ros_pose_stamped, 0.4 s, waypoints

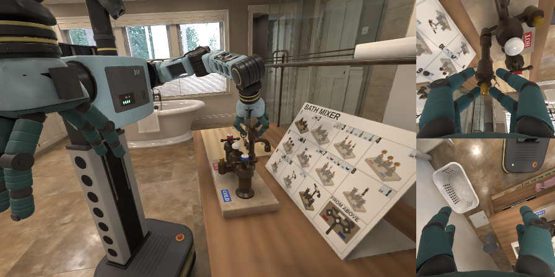R 345 -429 304, 0 0 -100, 0 100 0, 112, tips 19 -66 131, 19 66 131, -19 66 131, -19 -66 131. L 539 47 208, 2 50 -87, -100 2 -1, 35, tips 18 25 131, 19 -26 131, -19 -15 128, -19 14 128. Base. Camera 586 -578 416, -30 89 -36, 95 29 -7
right_pose: {position: {x: 0.3446, y: -0.4290, z: 0.3039}, orientation: {x: 0.000, y: -1.000, z: -0.001, w: 0.001}}
right_gripper: {position: 0.1117}
right_thumb: {thumb_x: 0.0186, thumb_y: -0.0658, thumb_z: 0.1312}
right_index: {index_x: 0.0186, index_y: 0.0657, index_z: 0.1312}
right_middle: {middle_x: -0.0186, middle_y: 0.0657, middle_z: 0.1312}
right_ring: {ring_x: -0.0186, ring_y: -0.0657, ring_z: 0.1312}
left_pose: {position: {x: 0.5392, y: 0.0469, z: 0.2077}, orientation: {x: -0.678, y: 0.689, z: 0.175, w: 0.188}}
left_gripper: {position: 0.0347}
left_thumb: {thumb_x: 0.0182, thumb_y: 0.0249, thumb_z: 0.1307}
left_index: {index_x: 0.0186, index_y: -0.0260, index_z: 0.1313}
left_middle: {middle_x: -0.0186, middle_y: -0.0146, middle_z: 0.1277}
left_ring: {ring_x: -0.0186, ring_y: 0.0143, ring_z: 0.1278}
base: {forward: 0.0000, left: 0.0000, turn_left: 0.000}

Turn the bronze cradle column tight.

right_pose: {position: {x: 0.3444, y: -0.4292, z: 0.3039}, orientation: {x: 0.000, y: -1.000, z: -0.001, w: 0.001}}
left_pose: {position: {x: 0.5399, y: 0.0463, z: 0.2182}, orientation: {x: -0.678, y: 0.689, z: 0.175, w: 0.188}}
left_gripper: {position: 0.0378}
left_thumb: {thumb_x: 0.0182, thumb_y: 0.0269, thumb_z: 0.1307}
left_index: {index_x: 0.0186, index_y: -0.0265, index_z: 0.1310}
left_middle: {middle_x: -0.0186, middle_y: -0.0256, middle_z: 0.1307}
left_ring: {ring_x: -0.0186, ring_y: 0.0257, ring_z: 0.1309}
base: {forward: -0.0001, left: -0.0001, turn_left: 0.000}
